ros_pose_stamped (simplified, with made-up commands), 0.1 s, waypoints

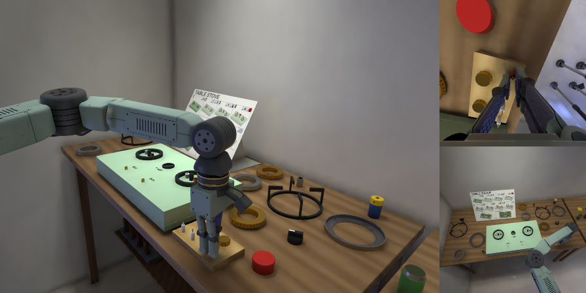R 686 -303 45, 0 0 -100, -100 -5 0, 8. Base. Camera 265 -633 445, 76 57 -31, 61 -79 3
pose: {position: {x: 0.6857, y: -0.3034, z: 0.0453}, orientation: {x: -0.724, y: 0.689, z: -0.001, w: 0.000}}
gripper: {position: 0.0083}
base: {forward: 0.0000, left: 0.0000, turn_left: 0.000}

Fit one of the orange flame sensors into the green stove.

pose: {position: {x: 0.6865, y: -0.2987, z: 0.0770}, orientation: {x: -0.721, y: 0.693, z: -0.003, w: 0.001}}
gripper: {position: 0.0059}
